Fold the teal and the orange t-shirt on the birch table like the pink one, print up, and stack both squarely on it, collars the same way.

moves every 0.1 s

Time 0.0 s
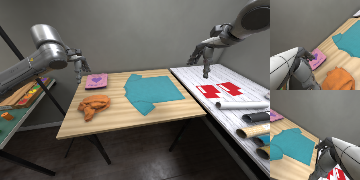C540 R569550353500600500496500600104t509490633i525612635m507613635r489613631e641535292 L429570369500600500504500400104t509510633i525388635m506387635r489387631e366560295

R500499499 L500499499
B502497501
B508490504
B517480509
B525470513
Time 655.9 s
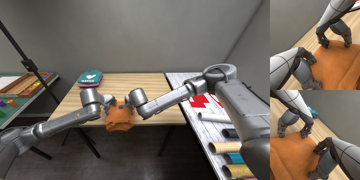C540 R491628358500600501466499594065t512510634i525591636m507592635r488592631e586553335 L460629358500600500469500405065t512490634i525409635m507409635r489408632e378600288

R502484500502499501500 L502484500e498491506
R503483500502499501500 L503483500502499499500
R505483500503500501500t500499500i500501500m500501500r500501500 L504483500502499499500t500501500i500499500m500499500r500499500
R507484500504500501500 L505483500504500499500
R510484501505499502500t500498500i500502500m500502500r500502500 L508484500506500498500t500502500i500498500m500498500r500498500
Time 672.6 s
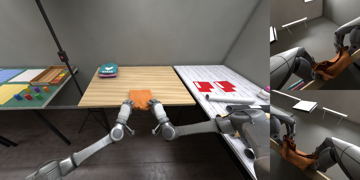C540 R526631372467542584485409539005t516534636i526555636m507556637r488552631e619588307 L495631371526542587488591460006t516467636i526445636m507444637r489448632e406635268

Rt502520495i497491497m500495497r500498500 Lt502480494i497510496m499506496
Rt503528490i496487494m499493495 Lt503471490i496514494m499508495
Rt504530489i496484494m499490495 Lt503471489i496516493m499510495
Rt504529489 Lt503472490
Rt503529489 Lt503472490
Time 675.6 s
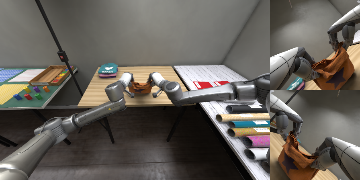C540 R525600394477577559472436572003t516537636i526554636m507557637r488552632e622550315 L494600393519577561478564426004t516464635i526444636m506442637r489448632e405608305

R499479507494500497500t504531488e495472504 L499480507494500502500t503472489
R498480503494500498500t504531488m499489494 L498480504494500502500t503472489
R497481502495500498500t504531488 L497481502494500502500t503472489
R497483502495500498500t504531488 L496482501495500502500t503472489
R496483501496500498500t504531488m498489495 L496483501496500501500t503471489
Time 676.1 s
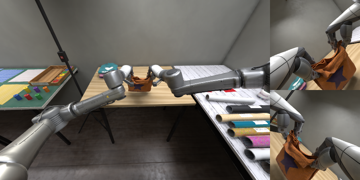C540 R524590397480585549469447579003t516537636i526554636m508557637r488552632e619536316 L492590396515585551475553419004t516464635i526444636m506443637r489448632e405596313

R495483500496500498500t504531488 L496483500496499501500t503471489
R496484500496501498500t504531488 L496484500496500501500t503471489
R497487499497501498500t504531488 L496487499497500501500t503471489
R498493499t504531488i495485493 Lt503471489
Rt504531488 Lt503471489
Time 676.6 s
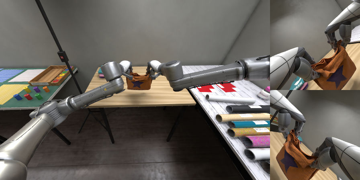C540 R523584397482587545468452582003t516536636i527554635m507557637r488552632e617528317 L491584396514587547475549416004t516464635i526444636m506443637r489448632e405590316

Rt504531488 L500499500t503471489
Rt504532488 Lt503471489
Rt504532488 Lt503471489
Rt504532488 Lt503471489
Rt504532488 Lt503471489
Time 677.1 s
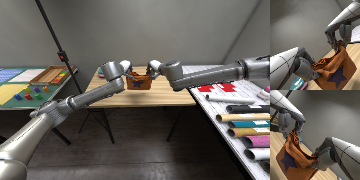C540 R523584397483587545468451582003t516536636i527552635m507557637r488552632e617528317 L491584396514587547475549416004t516464635i526444636m506443637r489448632e405590316

Rt504532488 Lt503471489
Rt504532488 Lt503471489
Rt504532488 Lt503471489
Rt504532488 Lt503471489
Rt504532488 Lt503471489
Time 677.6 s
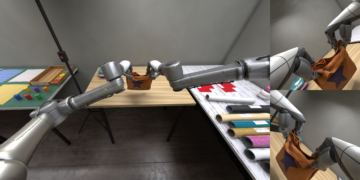C540 R523584397483587545468451582003t516536636i527552635m507557637r488552632e617528317 L491584396514587547475549416004t516464635i526444636m506443637r489448632e405590316

Rt504532488 Lt503471489
Rt504532488 Lt503471489
Rt504532488 Lt503471489
R496495498t504532488 L495496498499500501500t503471489e496493502
R491492497499500500500t504532488e491490504 L490492498t503471489e491490501
R487490497498500499500t504532488e487487506 L487490497498500500500t503471489
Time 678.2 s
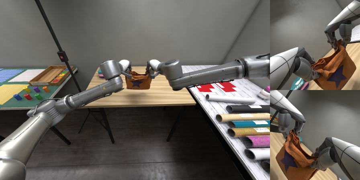C540 R521583397482588545469452582003t516536636i527552635m507557637r488552632e615526317 L489583396513588546475548416004t516464635i526444636m506443637r489448632e402587316

R486489497498499499500t504532488e487489506 L486489496498500500500t503471489
R485489497498500499500t504532488 L485488497498500501500t503471489
R484488496498500499500t504532488 L485488497498500501500t503471489
R482488496498500499500t504532488 L482488496497500501500t503471489
R481488496498500499500t504532488 L480488495497500501500t503471489
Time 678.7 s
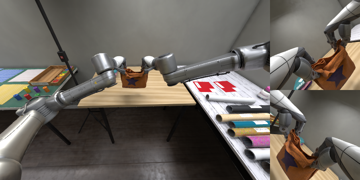C540 R512577396484590541468456584003t516536636i527552635m507557637r488552632e608519320 L481577394513590542474544414004t516464635i526445636m506443637r489448632e396582315

R479489495497500498500t504532488 L478490495497500501500t503471489
R478490495t504532488e479486507 L477491495498500501500t503471489
R476491494498500499500t504532488 L476491495498500501500t503471489
R475492494t504532488 L475492495t503471489
R474493494499500499500t504532488 L475493494499500501500t503471489
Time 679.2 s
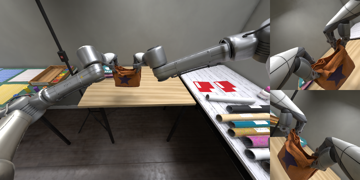C540 R501573393485592537467460585003t516536636i527552635m507557637r488552632e598513324 L470573392511591539474540412004t516464635i526445636m506443637r489448632e387577311

R474493493t504532488 L474493493t503471489
R475493493499500500500t504532488e476493507 L474494493498500500500t503471489
R476495493499500500500t504532488e476492506 L475494493t503471489
R477495493t504532488 L477495494499500501500t503471489
R478496493499500499500t504532488 L478496494499500501500t503471489
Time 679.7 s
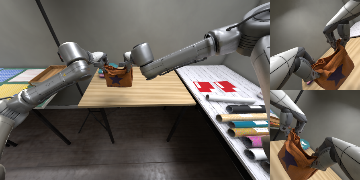C540 R486570390486592536467462586003t516536636i527552635m507557637r488552632e585509327 L455570388511592537474538411004t516464635i526445636m506443637r489448632e377574303

R480496494t504532488 L479497494t503471489e485493487
R481496494t504532488 L481496494499500500500t503471489e485492487
R483497494t504532488 L483497494t503471489
R485498495499500500500t504532488 L485498495499500501500t503471489
R486499495t504532488 L486498495t503471489
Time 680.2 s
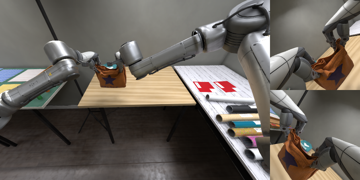C540 R475569387487593534466464587003t516536636i527552635m507557637r488552632e576507329 L444569386511593535473537411004t516464635i526445636m506443637r489448632e369571296

R488498495t504532488 L487498495t503471489
R492498496t504532488e490498501 L491498496t503471489
Rt504532488 Lt503471489
Rt504532488 L501499499t503471489
Rt504532488 Lt503471489
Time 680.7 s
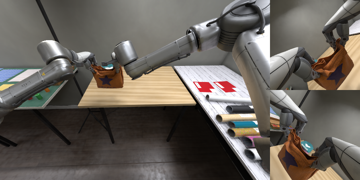C540 R472569386487593534466464587003t516536636i527552635m507557637r488552632e572506329 L440569385511593535473536411004t516464635i526445636m506443637r489448632e367570292

Rt504532488 Lt503471489
Rt504532488 Lt503471489
R501499498t504532488 Lt503471489
R503499498t504532488 Lt503471489
Rt504532488 Lt503471489
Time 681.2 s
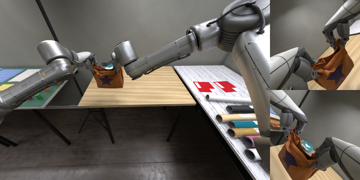C540 R472569386487593534466464587003t516536636i527552635m507557637r488552632e572506329 L440569385511593535473536411004t516464635i526445636m506443637r489448632e367570292

Rt504532488 Lt503471489
Rt504532488 Lt503471489
Rt504532488 Lt503471489
Rt504532488 Lt503471489
Rt504532488 L501498498t503471489
Rt504532488 Lt503471489
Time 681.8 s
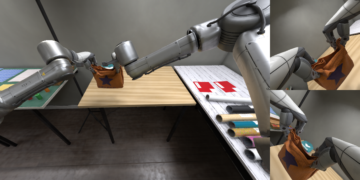C540 R472569386487593534466464587003t516536636i527552635m507557637r488552632e572506329 L440569384511593535473536411004t516464635i526445636m506443637r489448632e367570292

Rt504532488 Lt503471489
Rt504532488 Lt503471489 B502501500
Rt504532488 Lt503471489 B508502500
Rt504532488 Lt503471489 B516504500
Rt504532488 L500501502499500500500t503471489 B523507500
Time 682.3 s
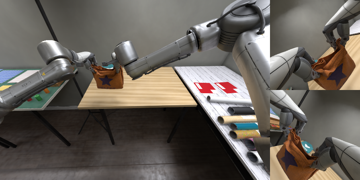C540 R472569386487593534466464587003t516536636i527552635m507557637r488552632e572507330 L440569385510593535473537411004t516464635i526445636m506443637r489448632e366570294

Rt504532488 Lt503471489 B529509500
Rt504532488 Lt503471489 B535510500
Rt504532488 Lt503471489 B540511500
Rt504532488 Lt503471489 B544513500
Rt504532488 Lt503471489 B548514500
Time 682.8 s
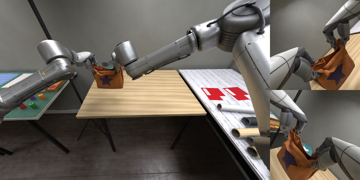C540 R472569386487593534467464587003t516536636i527552635m507557637r488552632e573507327 L440569385511593534473536411004t516464635i526445636m506443637r489448632e367570290

Rt504532488 Lt503471489 B551515500
Rt504532488 Lt503471489 B552515500
Rt504532488 Lt503471489 B553515499
Rt504532488 Lt503471489 B552515499
Rt504532488 Lt503471489 B551515500
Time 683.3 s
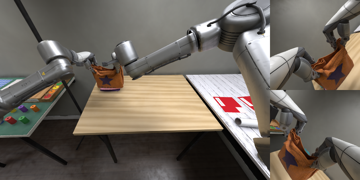C540 R472569386487593534467464587003t516536636i527552635m507557637r488552632e573506326 L440569384511593534473536411004t516464635i526445636m506443637r489448632e367570290

Rt504532488 Lt503471489 B548514500
Rt504532488 Lt503471489 B544513500
Rt504532488 Lt503471489 B540511500
Rt504532488 Lt503471489 B535510500
Rt504532488 Lt503471489 B529508500
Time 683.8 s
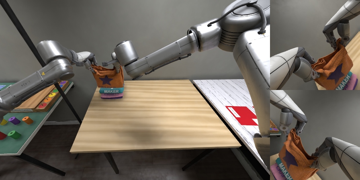C540 R472569385487593534466464587003t516536636i527552635m507557637r488552632e573506327 L440569384511593534473536411004t516464635i526445636m506443637r489448632e367570290

Rt504532488 Lt503471489 B522507500
Rt504532488 Lt503471489 B515505500
Rt504532488 Lt503471489 B508502500
Rt504532488 Lt503471489
Rt504532488 Lt503471489
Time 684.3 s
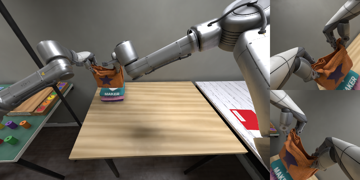C540 R472569385487593534466464587003t516536636i527552635m507557637r488552632e573506328 L440569384511593534473536411004t516464635i526445636m506443637r489448632e367569292

Rt504532488 Lt503471489
Rt504532488 Lt503471489
R500500500t504532488 Lt503471489
Rt504532488 Lt503471489
Rt504532488 Lt503471489
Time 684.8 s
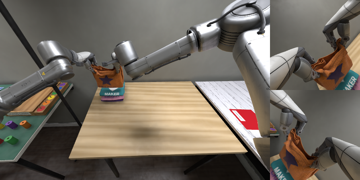C540 R472569386487593534466464587003t516536636i527552635m507557637r488552632e572506329 L440569384511593534473536411004t516464635i526445636m506443637r489448632e367570292

Rt504532488 Lt503471489
Rt504532488 Lt503471489
Rt504532488 Lt503471489
Rt504532488 L501499499t503471489
Rt504532488 Lt503471489
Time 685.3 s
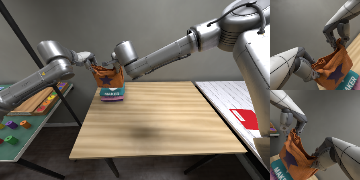C540 R472569386487593534466464587003t516536636i527552635m507557637r488552632e572506329 L440569384511593534473536411004t516464635i526445636m506443637r489448632e367570292

Rt504532488 Lt503471489
Rt504532488 Lt503471489
Rt504532488 Lt503471489
Rt504532488 Lt503471489
R501501497499500500500t504532488 L501501497499500500500t503471489
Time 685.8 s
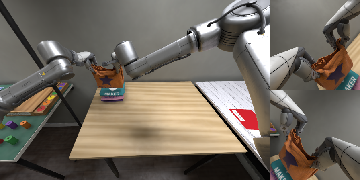C540 R472569386487593533467464587003t516536636i527552635m507557637r488552632e572506329 L440569384511593534473536410004t516464635i526445636m506443637r489448632e367570292

R501504494498500499500t504532488 L501504494498500501500t503471489
R502505493498500499500t504532488 L501505493498500501500t503471489
R502505493498500499500t504532488 L501505493498500501500t503471489
R502506494498499499500t504532488 L501505494498500501500t503471489
R501507495497499499500t504532488 L501506495497500501500t503471489
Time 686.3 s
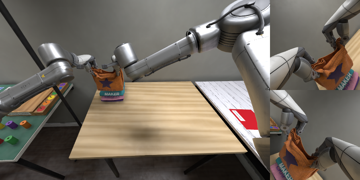C540 R472573383488595529465468588003t516536636i527552635m507557637r488552632e572507329 L440573381509595530473532409004t516464635i526445636m506443637r489448632e366570291

R501507496497500499500t504532488 L501507495497500501500t503471489
R501507496497500499500t504532488 L501507496497500502500t503471489
R501508497497500498500t504532488 L501508497496500502500t503471489
R502509498496500498500t504532488 L502509498496500502500t503471489
R501510500496500498500t504532488 L501510500496500501500t503471489
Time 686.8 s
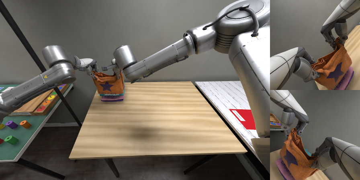C540 R472578381491597523465475590003t516536636i527552635m507557637r488552632e571508330 L440578380507597524472525407004t516464635i526445636m506443637r489448632e366570292

R501511501496500499500t504532488e494503502 L501511502496500501500t503471489
R501510503496499499500t504532488 L501510504496500502500t503471489
R501508505496499498500t504532488 L501508505496500502500t503471489
R501506508496500498500t504532488 L501506507496500501500t503471489
R501504511497500499500t504532488 L500504510497500501500t503471489
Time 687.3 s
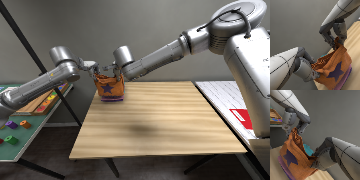C540 R472584385494599515464483592003t516536636i527552635m507557637r488552632e567509331 L440584383505599516472517405004t516464635i526445636m506443637r489448632e369571295

R501504513497500499500t504532488 L500503514497500502500t503471489
R501504514497500499500t504532488 L501503515497500502500t503471489
R501504514497500499500t504532488 L501504513497500501500t503471489
R501504512498500499500t504532488 L500504511498500501500t503471489
R501504510499500499500t504532488e491503502 L500504510498500501500t503471489
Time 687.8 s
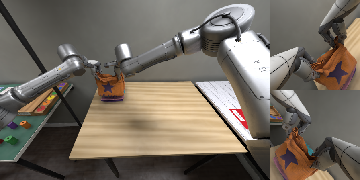C540 R471586392496599510464489592003t516535636i527552635m507557637r488552632e564511332 L440587391503599510472511405004t516464635i526445636m506443637r489448632e373570300

R501505509499500499500t504532488 L500504509t503471489
R502505509498500499500t504532488 L500505509499500501500t503471489
R502505508t504532488 L500505508499500501500t503471489
R502504507499500500500t504533488 L501504507499500501500t503471489
R502505506499500499500t504533488 L501504506499500501500t503471489
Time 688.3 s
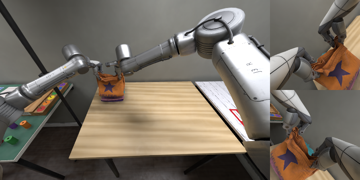C540 R471590397497600507464492593003t516535636i527552635m507557637r488552632e561513332 L440590395502600507472508404004t516464635i526445636m506443637r489448632e376570303

R501504506499500499500t504533488 L500503506499500501500t503471489
R501504505t504533488 L500503506t503471489
R502504505499500500500t504533488 L501504505499500500500t503471489
R502504505t504533488 L501504504t503471489
R502502503500500499500t504533488 L500501502499500501500t503471489
